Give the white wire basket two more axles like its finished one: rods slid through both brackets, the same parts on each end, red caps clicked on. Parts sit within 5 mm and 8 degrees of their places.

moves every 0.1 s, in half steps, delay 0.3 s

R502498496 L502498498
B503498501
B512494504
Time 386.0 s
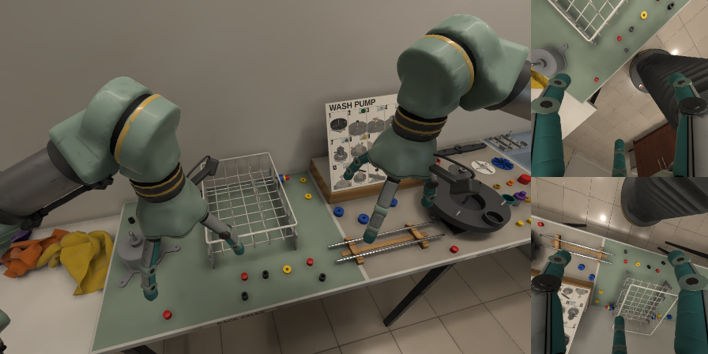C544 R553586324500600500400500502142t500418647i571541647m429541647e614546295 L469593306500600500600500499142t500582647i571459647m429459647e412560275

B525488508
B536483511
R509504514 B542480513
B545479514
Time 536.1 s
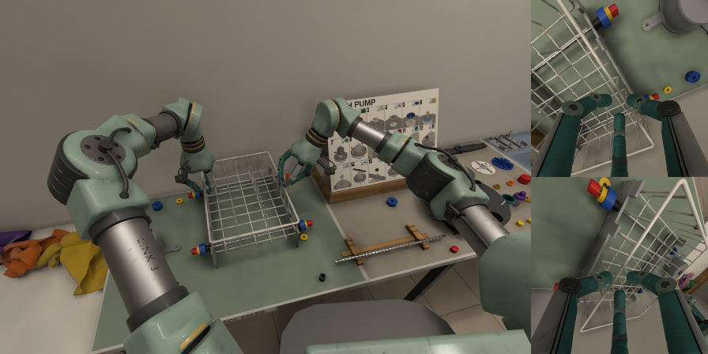C544 R517636390452587488416450478025t500479647i518510647m482510646e594595347 L454635384500600500403500476026t500521647i518489647m482490647e441558316

R491518493500500500500 L502522498
hold
R501504494
hold
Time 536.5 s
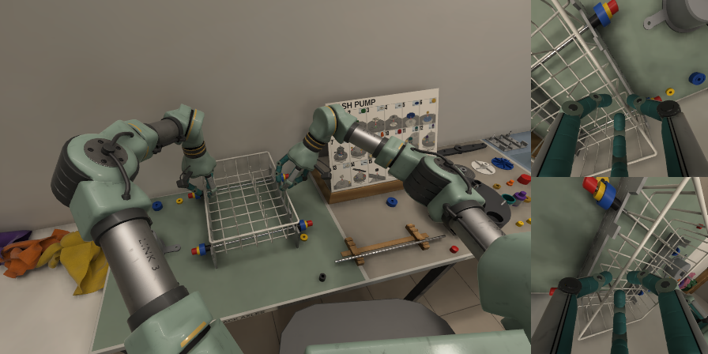C544 R515640390451586488416450479025t500479647i518510647m482510646e594598347 L454640384500600500403500476026t500521647i518489647m482490647e440560317

R502498496
hold
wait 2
Rt500505500i495498500m504497500 Lt500494500i496503500m505503500
hold
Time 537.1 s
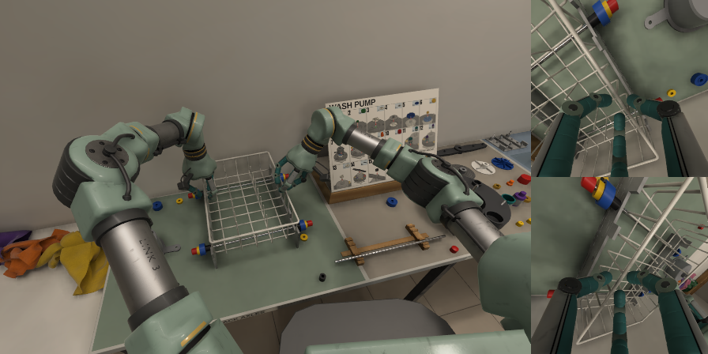C544 R515641390451587488416450479025t500479647i518510647m482510646e593599347 L454642384500600500403500476026t500521647i518489647m482490647e440561317

Rt500505500i495497500m504497500 Lt500494500i495503500m505503500
Rt500505500i495497500m504498500 Lt500494500i495502500m505503500
Rt500505500i495497500m504498500 Lt500499500i495502500m505503500
Rt500505500i495497500m505498500 Lt500500499i495503500m505503500
Rt500500499i495497500m505497500 Li495503500m505503500
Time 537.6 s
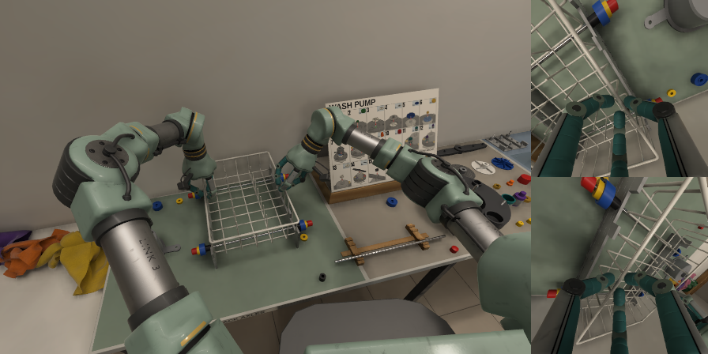C544 R514641390451587488416450479016t500484647i514508647m486508647e593599347 L454642384500600500403500476016t500516647i515492647m486492647e440561317

Ri494496499m505497499 Li495503500m505503500
Rt500500499i494496499m505496499 Li495503499m505503499
Ri497497499m504497499 Lt500496498i496502497m504502497
Rt500505498i494495495m506496496 Lt500492496i492505494m509505494
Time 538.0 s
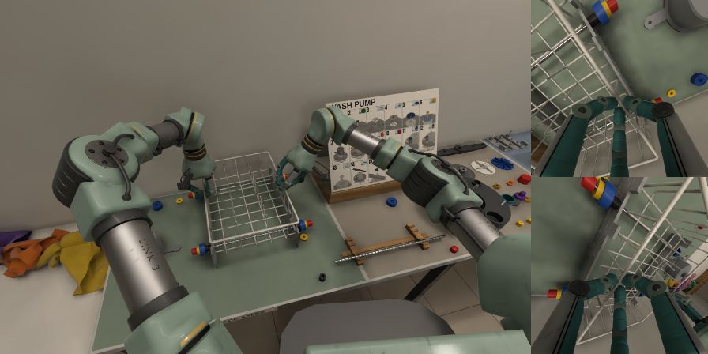C544 R515641390451587488416450479008t500487647i509506648m490506647e593599347 L454641384500600500403500476008t500516647i509495647m492495647e440561317

Rt500509496i489493492m510493493 Lt500488494i487507491m513507490
Rt500512494i486491489m513492490 Lm513507491
Lt500489495
R505496494i486491491
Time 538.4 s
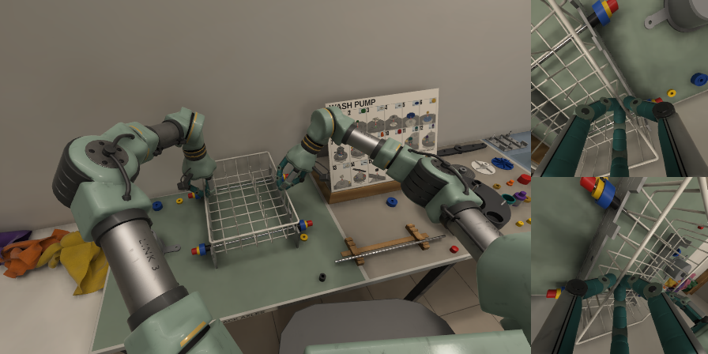C544 R514641389451587488416450479004t500486647i506505648m493505647e593599347 L454642384500600500403500476003t500515646i507497646m494497647e440561317

R507494491500502500500m512492492 L505494494
R510494485500504500500 L507494495502502500500
R512496477500506500500 L509494491502506500500
R513496469500508500500 L511494489500510500500
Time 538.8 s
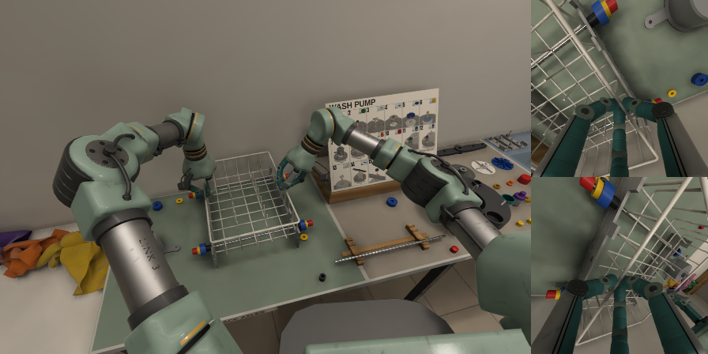C544 R514641390451587488416450479002t500488646i505504646m494504646e593599347 L454642384500600500403500476002t500513646i506497646m495497646e440561317

R516494463500510500500 L513494487500512500500
R518494458500512500500 L515494487500512500500
R518496456500514502500 L517494486500512500500
R518496456500514502500 L517494486500514502500
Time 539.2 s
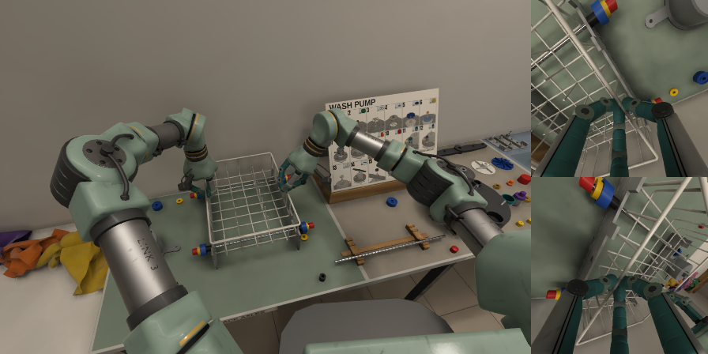C544 R516641387451587489415450482001t500488646i505504646m493504646e597600347 L455642383500600500402500479002t500513646i506496646m495497646e440560317

R518496456500514500500 L517494486500514502500
R518494458500514500500i487492491 L517494488500514500500
R516496461500512500500 L515494489500512500500
R513496467500510500500 L513494489500510500500
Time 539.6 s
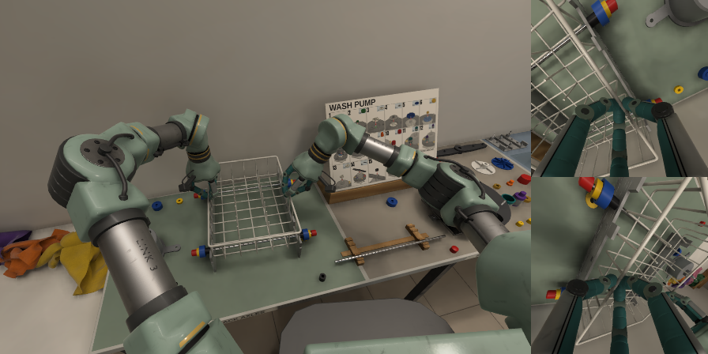C544 R518641381450586493414450488001t500488646i505504646m493504646e605603347 L457642382500600500401500485002t500513646i506496646m495497646e440560316

R511496475 L511494491
R510496483500504500500
L505494494502502500500
R505496492
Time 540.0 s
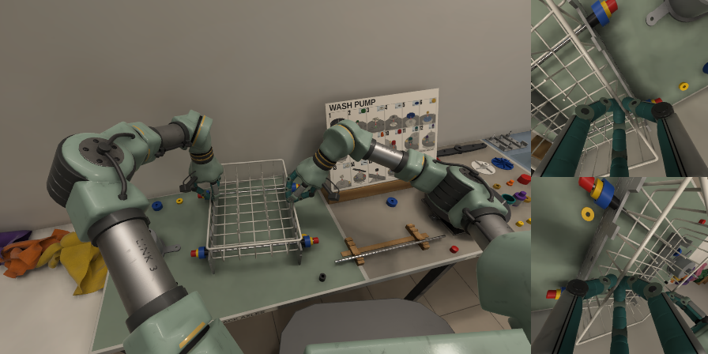C544 R520641376450587496414450493001t500488646i505504646m493504646e610605346 L459642381500600500400500491002t500513646i506496646m495497646e440559316

L502494496
hold
hold
Rt500508495i490493492m510494493 L502494498t500492496i490506493m510506493
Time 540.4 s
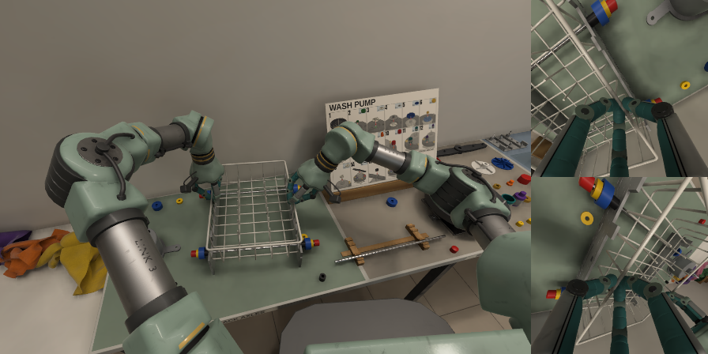C544 R520641375450587497414450494001t500488646i505504646m493504646e612606346 L460642380500600500400500493002t500513646i506496646m495496646e440559316

R505494494t500500498i501500497m500500497 Lt500501498i500500497m499500497
R509486495t500490500i513507500m488507500 Lt500510500i512493500m487493500
R515478495t500487501i517509501m484509501 L502492498t500512501i516491501m483491501
R526466497500496500500t500488501i517509501m485508502 L502482496t500511502i515492502m483491502
R541464496500490498500t500494501i509505501m492504501 L502468496t500505501i508496501m491495501
R561474490501474492500t500499500i503501500 L502454498500508500500m497499500
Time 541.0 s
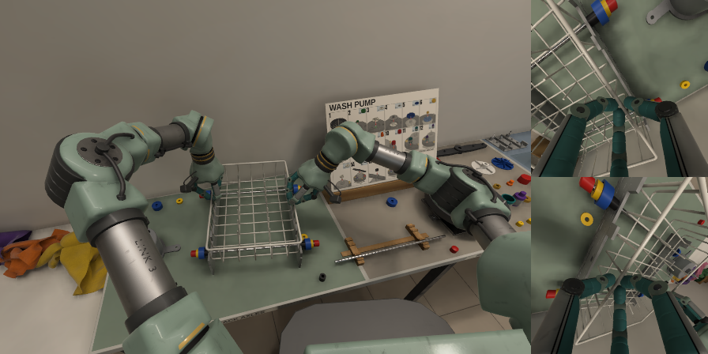C544 R521641374450587497414450494008t500485645i508506645m491506644e612605346 L460642380500600501400500493008t500516645i509494645m492494645e440559316

R580492480501458486500 L502448500500518500500
R601512470504438482500 L502452502500536500500e510494505
R614528461506426479500 L499462506500552500500
R623538458510416477500 L497472510500572502500
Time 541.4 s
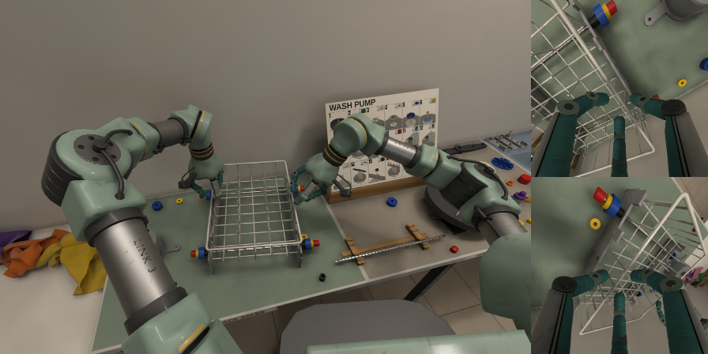C544 R527636373452588493413452488037t500474647i523513646m477513646e616602345 L460637381500600501400500495036t500526647i522487646m477487646e440557315

R625544454512412477500 L495478514500586502500
R627544454516410477500 L496480518500596500500
R627544452518410480500 L496482518500602500500e512518521
R629544453522412482500 L496482518500604500500e510524521
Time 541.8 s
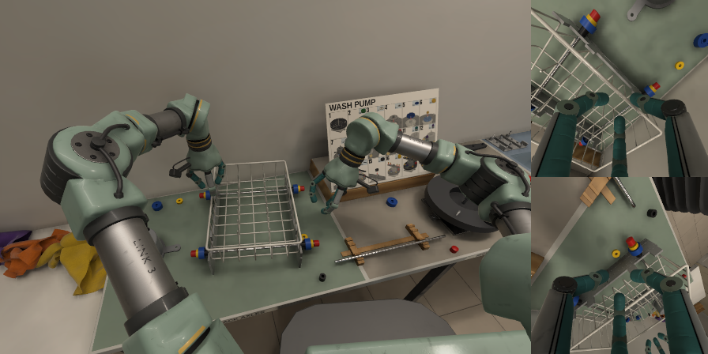C544 R545641368467593482420463453036t500474646i523513646m477513646e624597344 L459632382500600500403500523036t500526647i522487646m477487646e441555315

R630544451522412484500 L494482518500606500500e508528521
R630546449523412488500 L494480518500604500500e508528521
R628544450525412490500 L494482518500600500500e510528521
R621544452525414494500 L496482516502590500500e508526519
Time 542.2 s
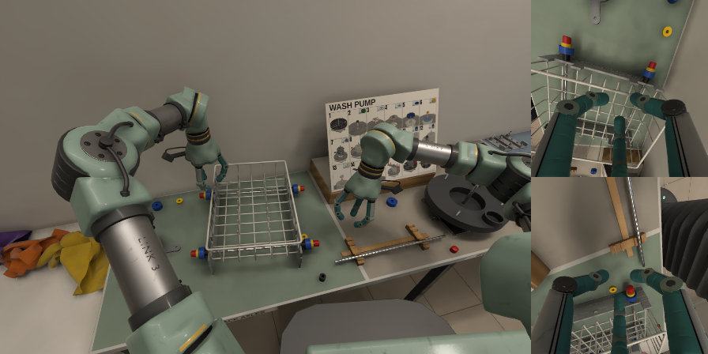C544 R562648362485597480443475421036t500474646i523513646m477513646e634592341 L459629385500600500424500565036t500526647i522487646m477487646e442556316

R613542455522420496500 L497486512502580500500e508524519
R596540461520434498500 L497486510502568500500e508522519
R576538467516448500500 L497490508500556500500e508522517
R551542477510464501500 L497492506500544500500e509520515
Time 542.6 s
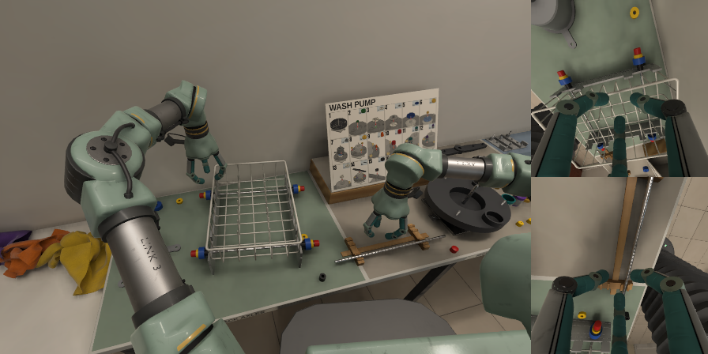C544 R585656354499600491490491401036t500474646i523513646m477513646e649590333 L458627388500600500473500596036t500526647i522487646m477487646e442560319

R529544487 L498494504500534500500e507518513
R513534493502490500500 L498496502500522500500
R504520496
hold
